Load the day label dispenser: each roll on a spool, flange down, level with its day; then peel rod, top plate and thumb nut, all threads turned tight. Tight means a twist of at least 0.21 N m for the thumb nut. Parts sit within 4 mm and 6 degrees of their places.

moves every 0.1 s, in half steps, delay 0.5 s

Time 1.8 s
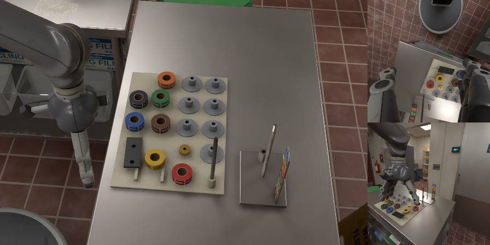C551 R447722411500600500478500598153t500408676i530590678m500590678r470590678e357614421

hold
R500496500
R500488500e500488500
R500478500e502476500
R500468500e502466500
R500458500e500462500
R500450500e496460500
R500452500e496460500
R500458500e500460500
R500462500e500460500
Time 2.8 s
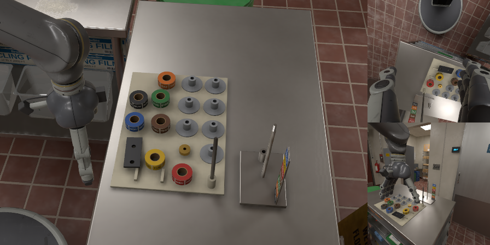C551 R447719411500600500478500598153t500408676i530590678m500590678r470590678e357611421

R500460500e500460500
R500462500e502460500
R500462500e500460500
R500460500e500460500
R500458500e500460500
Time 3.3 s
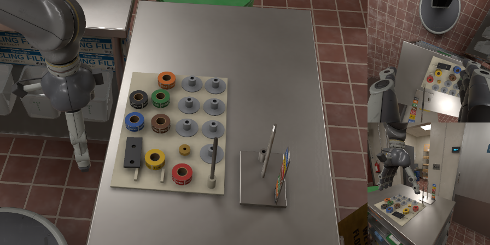C551 R447705411500600500478500598153t500408676i530590678m500590678r470590678e356600421

R500462500e500460500
R500464500e500460500
R500460500e500460500
R500460500e500460500
R500458500e500460500
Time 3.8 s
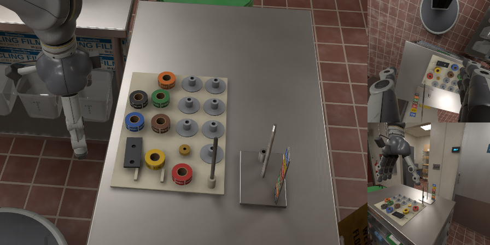C551 R447695411500600500478500598153t500408676i530590678m500590678r470590678e356589421

R500460500e500460500
R500462500e500460500
R498466500e502460500
R500474500e504462500
R500484500e504476500
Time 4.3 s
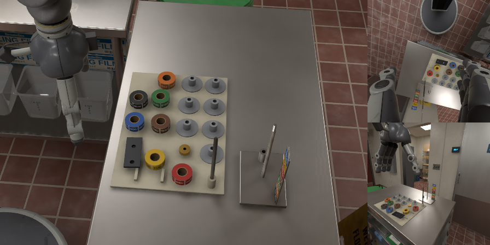C551 R447683411500600500478500598153t500408676i530590678m500590678r470590678e356578421

hold
hold
hold
hold
hold
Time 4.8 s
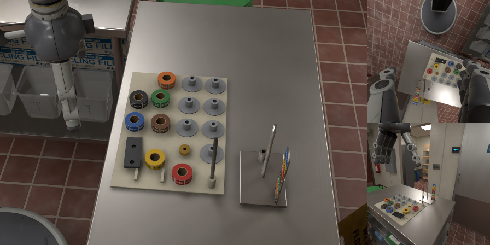C551 R447674411500600500478500598153t500408676i530590678m500590678r470590678e357567421

B502500502
B512500511
R502500500 B527501526
B541501540
R509504507 B548502546
B548502547
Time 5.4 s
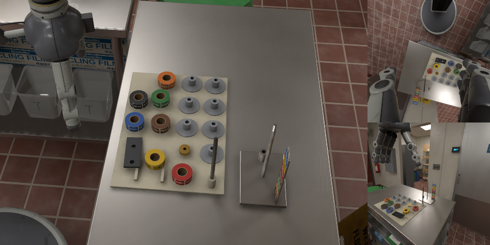C551 R447674411500600500478500598153t500408676i530590678m500590678r470590678e357566421

B542502540
B530501528
B514500512
R497496494
R493496493
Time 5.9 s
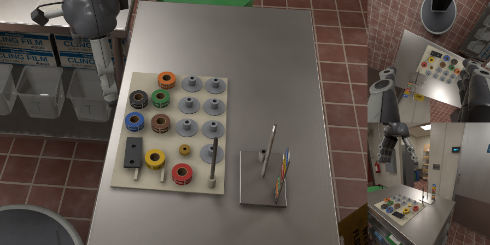C551 R461674426500600500469500595153t500408676i530590678m500590678r470590678e372566429

hold
hold
hold
R498498498
hold
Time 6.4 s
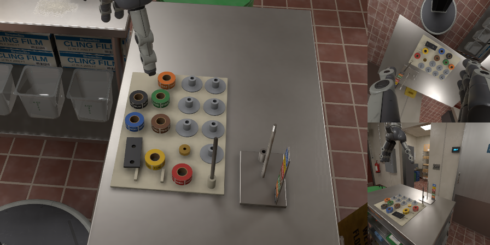C551 R475674445500600500459500591153t500408676i530590678m500590678r470590678e384566436

hold
hold
Ri500502499r500502499
Ri500510495r500510495
Ri500520490r500520490
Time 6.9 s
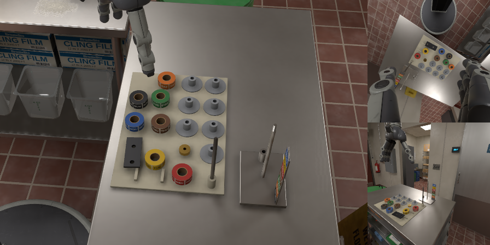C551 R474674444500600500459500591153t500408676i530590678m500590678r470590678e384566436

Ri500523487r500523487
Ri500524484r500524484
hold
Ri500511492r500511492
hold
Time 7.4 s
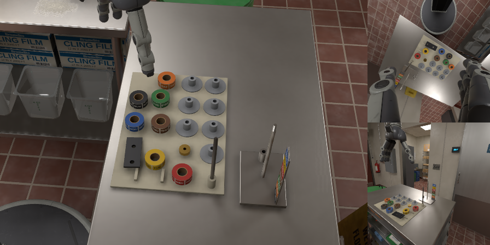C551 R474674444500600500459500591153t500408676i530593677m500590678r470593677e384566436

hold
R513528507501506494500t500508500m500493500
R529560515503510488500t500512500m500488500
R538580520503512486500t500511500m500489500
R544590520504516482500t500509499m500490499
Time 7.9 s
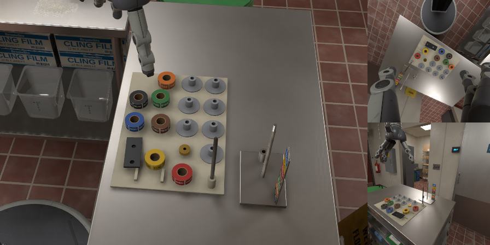C551 R474674444500600500459500591153t500407676i530623658m500590678r470623658e384566436

R544594522506516480500t500508499m500489499
R544592522506516478500t500507500m500489500
R544594522504516478500t500507500m500488500
R544596522506516480500t500507500m500487500
R544594524506516480500t500507500m500488500
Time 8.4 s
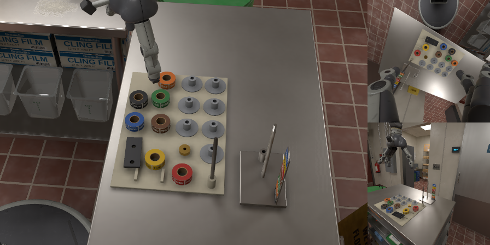C551 R479682447505600501464501593141t500416677i530624658m500581679r470624658e390567438

R544594522504516478500t500508499m500488500
R544594524504514478500t500508499m500488500
R544594524506514478500t500509500m500488500
R544594522506516478500t500509500m500488500
R544594522504516480500t500510500m500488500
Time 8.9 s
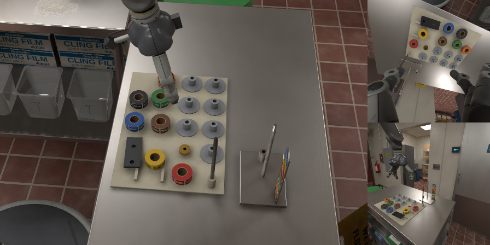C551 R491709453522598503480501598114t500427676i530624658m500564678r470624658e408573444

R544594524504516480500t500510500m500488500
R546594524504514478500t500510500m500488500e569586535
R546586522504512482500t500512500m500495500
R542572520503508488500t500512500m500495500
R532552519t500512500m500497500
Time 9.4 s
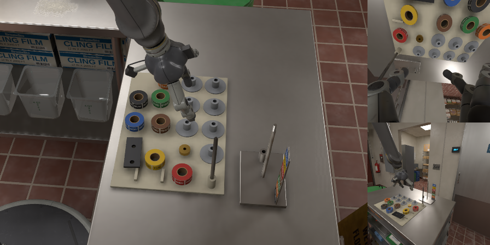C551 R506738460541591503497498600082t500439676i530624658m500544678r470624658e430588454

R523532514t500512500m500497500
R512514505500500498500t500512500
Rt500503499m500494498
Rt500510497i500498502m500482494r500498502
Rt500502500i500501499m500498500r500501499
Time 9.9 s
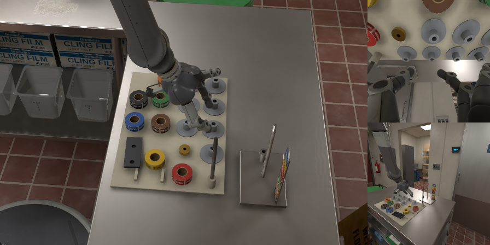C551 R517760466553585500509495599056t500452676i530624658m500531678r470624658e447610465

Rt500509498i500499501m500493498r500499501
Rt500498501i500502498m500509503r500502498
Rt500500501m500508502
hold
Ri500503497r500503497
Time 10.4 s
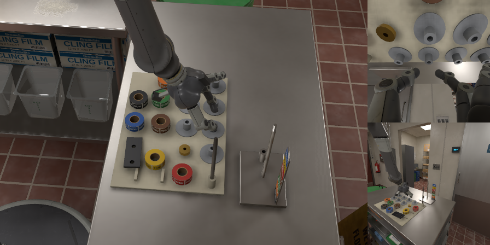C551 R522766469555584500509494599033t500466675i530623658m500523676r470623658e449615466

hold
hold
R500518502
R500534502
R500538502
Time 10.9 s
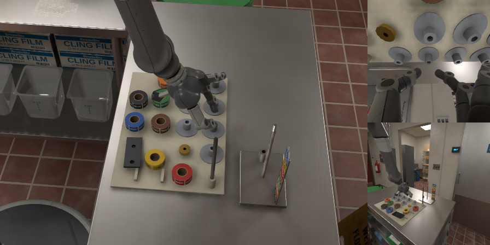C551 R522766469555584500509494599034t500470676i530622659m500527678r470622659e449615466

R500530500t500504500i500503498m500496500r500502498
R500520500t500505500
R500510500m500495500
R500506500t500505500m500495500r500503497
Rt500505500m500496500
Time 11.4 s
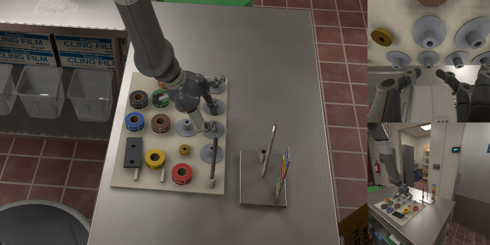C551 R522771469555584500509494599035t500470676i530622659m500528678r470622659e451619467

R500502498t500505500m500495500
R500500500t500505500m500495500
R500486500t500502499i500499501m500496498
R500466500500502500500t500505498i500494505m500491496r500500499
R498448500t500507497i500493506m500487495r500496503
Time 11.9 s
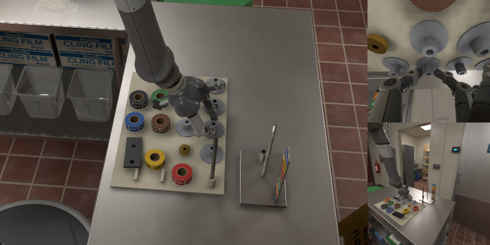C551 R522775469555584500509494599024t500475676i530624657m500522678r470621660e453623467

R498440500i500492506r500493505
R500448500t500508497i500492506r500494504e479458488
R502464500i500492506m500488496r500497502e487470489
R502482498i500492505r500499500e492486497
Rt500508497i500492505e498496500
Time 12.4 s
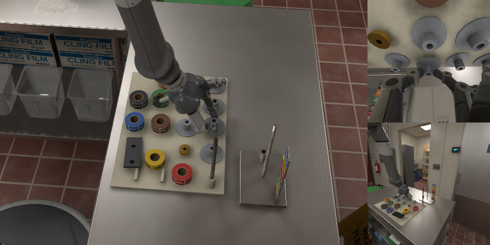C551 R522770469555584500510494599020t500477676i530622659m500520677r470619662e451620468

Ri500492505
Ri500492505
R500496498i500492505
R509476489500510500500i500492504
R520454476500522500500
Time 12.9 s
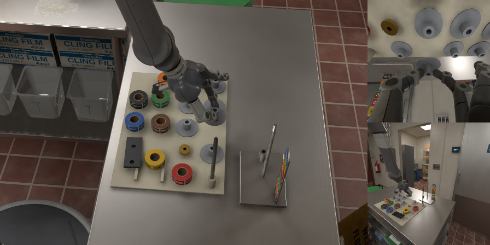C551 R522760469555584500510494599019t500478676i530611667m500519677r470606672e446610466

R527438468500532500500
R529428465500536500500i500497501r500506496
R533424465498538500500
R534424463498538500500
R535422465498538500500
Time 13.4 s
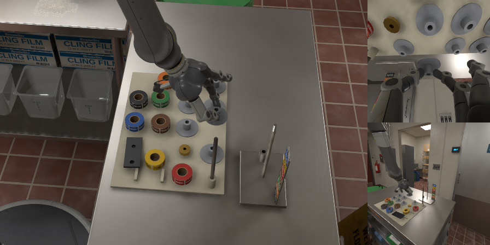C551 R523756467555584497515494599019t500478676i530598675m500519677r470602674e445609467

R538422461498538500500
R538424461498536500500
R538428459496538500500
R541440454496538502500
R543452450498536502500
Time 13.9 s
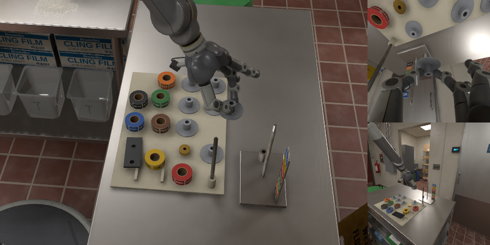C551 R532736456550584479548494588019t500478675i530594676m500519677r470603673e431607486

R548466442498536500500
R550478438498536500500
R543492448498530500500
R534502459500522500500
R518512476500512498500
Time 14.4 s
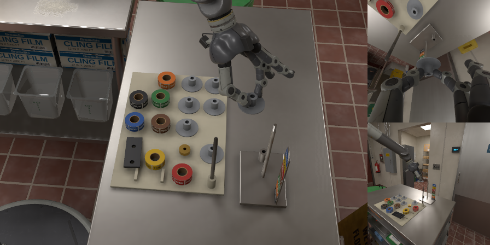C551 R542717445538584462575495565019t500478675i530594676m500519677r470603673e428620500

R507518489
R502514500
hold
hold
hold
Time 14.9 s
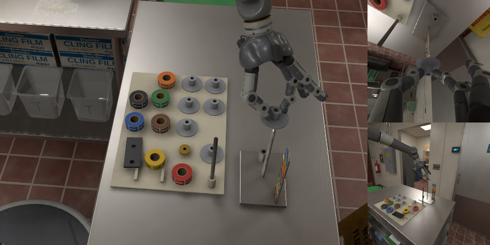C551 R554714431526584452591496542019t500478675i530594676m500519677r470603673e443634493

hold
hold
hold
hold
R498504500
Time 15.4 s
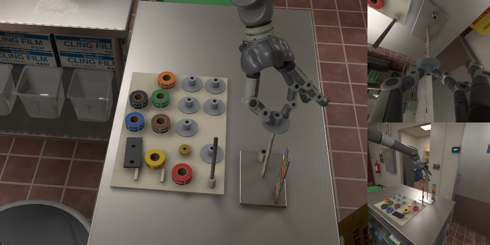C551 R554717430526584452591495541019t500478675i530594676m500519677r470603673e444636492

R498508500500500502500
R500512500
R500516500
R500528500e499520506
R500542500
R500560500
R500576500
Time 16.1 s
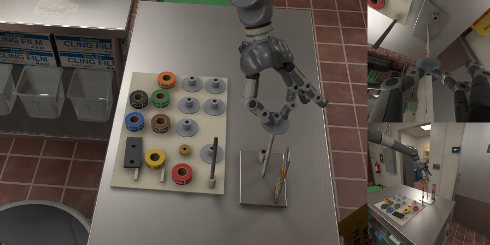C551 R554718430526584452591496542019t500478675i530594676m500519677r470603673e444636492

R500590500
R500596500
R500600500e508566499
R500600500
R498596500
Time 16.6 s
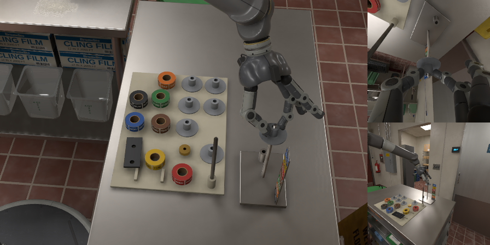C551 R554727430525584452591496541019t500478675i530594676m500520677r470603673e446642492

R498588500
R500572500
R500554500
R500534500
R498520500t500506498m500491497r500504498
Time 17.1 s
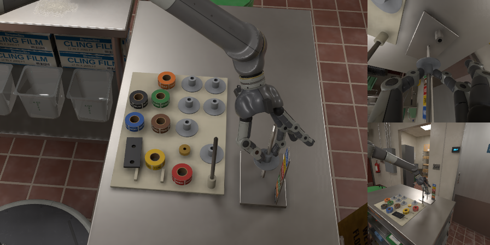C551 R554757430525584451591497541019t500478675i530594676m500520677r470603673e449659491

Rt500502499m500497499r500501499
R500500500t500499500m500501500r500500499
Rt500498500m500502500r500499501
R500498500t500497500m500503500r500496503
R500498500t500496500m500503500r500498502
